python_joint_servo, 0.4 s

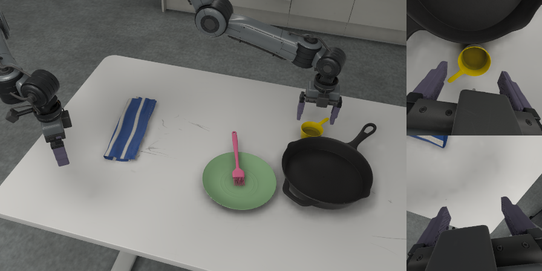R joints -23 1 -10 115 -46 -94 -35, 261 -134 141, 0 0 -100, 100 1 0, 94. L joints 11 17 51 63 -13 -82 -71, 340 641 92, 0 0 -100, -52 -85 0, 94. Torso joints 594. Base. Camera 1113 -48 952, -66 26 -70, 35 94 2
right.servo_j([-0.397, 0.018, -0.174, 2.012, -0.811, -1.641, -0.605])
right.gripper.move(0.094)
left.servo_j([0.188, 0.294, 0.897, 1.094, -0.234, -1.439, -1.244])
left.gripper.move(0.094)
torso.move(0.594)
base.move(0.000, 0.000, 0.000)

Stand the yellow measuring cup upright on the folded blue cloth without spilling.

left.servo_j([0.211, 0.340, 0.849, 0.905, -0.210, -1.296, -1.241])
